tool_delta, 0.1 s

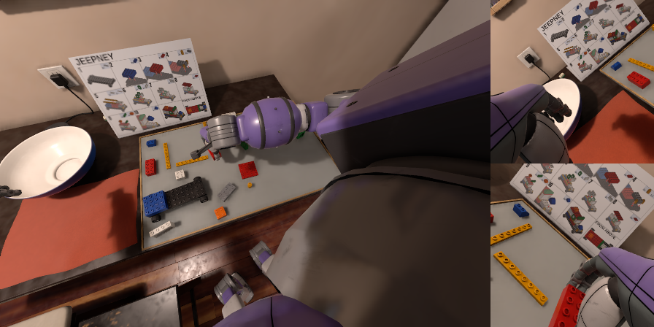R -117 492 329, -1 100 0, -51 0 86, 57, tips 15 11 125, 24 83 125, 7 83 125, -10 43 56. L -523 358 65, 0 100 0, 19 0 -98, 96, tips 15 12 123, 21 -106 124, 4 -106 125, -13 -107 122. Base. Head -41 61. Camera 579, 0 87 48, 100 0 0

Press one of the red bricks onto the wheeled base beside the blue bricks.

R548481500501500503485t505547485i498475496m499477494r500500500 L500500500500500500500 B500500500
